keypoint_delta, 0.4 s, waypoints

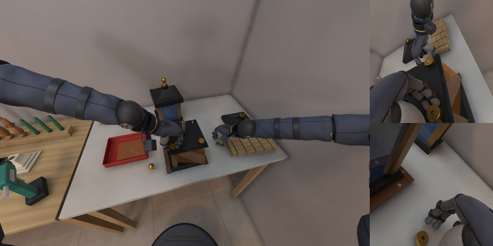R 186 552 416, -1 100 0, -45 -1 89, 37, tips 15 21 124, 24 73 125, 6 73 125, -9 40 66, -21 39 60. L -48 409 283, -1 100 0, -87 -1 -49, 19, tips 14 -30 124, 24 -63 125, 6 -65 125, -10 -42 58, -21 -41 53. Base. Head 0 45. Camera 591, 0 70 71, 100 0 0

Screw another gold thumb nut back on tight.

R500499500498500505503500497t500500500m501500500r500500500l501500500 L498500501511499518492499483t500488496i499508498m500505498r500500499l500499499 B500500500 E502503
